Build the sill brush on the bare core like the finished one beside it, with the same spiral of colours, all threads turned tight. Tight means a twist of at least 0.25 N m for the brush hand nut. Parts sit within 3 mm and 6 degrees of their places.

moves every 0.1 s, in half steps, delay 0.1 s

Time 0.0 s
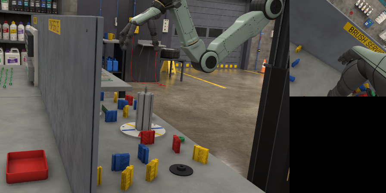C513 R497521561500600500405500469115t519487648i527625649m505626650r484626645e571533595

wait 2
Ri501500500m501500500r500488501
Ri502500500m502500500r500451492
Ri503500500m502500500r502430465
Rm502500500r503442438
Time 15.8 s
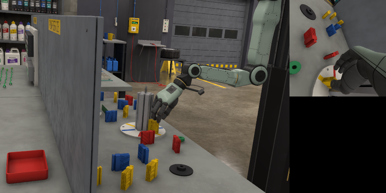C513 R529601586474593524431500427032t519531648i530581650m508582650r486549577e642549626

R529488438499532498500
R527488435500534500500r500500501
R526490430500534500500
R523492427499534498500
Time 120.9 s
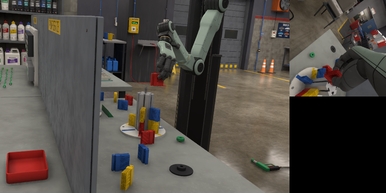C513 R524560612468594488534499406014t520540648i531573650m509572650r487551568e577553697

R499532496
hold
R500502500500500500500
hold
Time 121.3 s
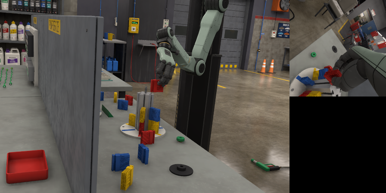C513 R524564612469594487535499406014t520540648i531573650m509572650r487551568e578554698

hold
R500500500498498501500
R501500502498494501500
R500500503498492501500
R500500503497490503500
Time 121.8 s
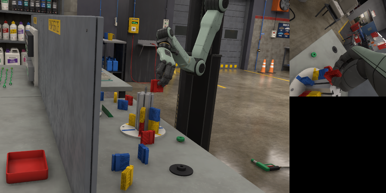C513 R524564612468594486537498407014t520540648i531573650m509572650r487551568e578554698

R500504503
R501508502
R502508499
R502508499
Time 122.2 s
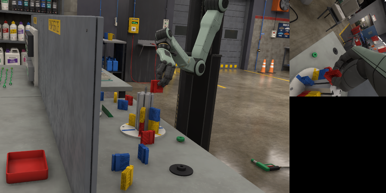C513 R524565612468593483541497409014t520540648i531573650m509572650r487551568e579554699

R500508500
R500510500
hold
hold
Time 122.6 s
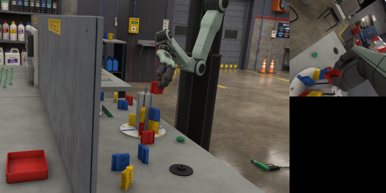C513 R524567612468593483541498409014t520540648i531573650m509572649r487551568e579554700

hold
R500510500
R500520500
R501528502
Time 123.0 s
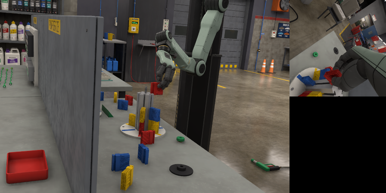C513 R524569612468593483541498409014t520540648i531573650m509572649r487551568e580555701

R501534502
R500558500
R500578500
R501580502
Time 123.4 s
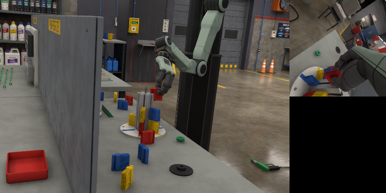C513 R524580612468593483541498409014t520540648i531573650m509572650r487551568e583556704

R501568502
R500552500
R500538500
R500524500
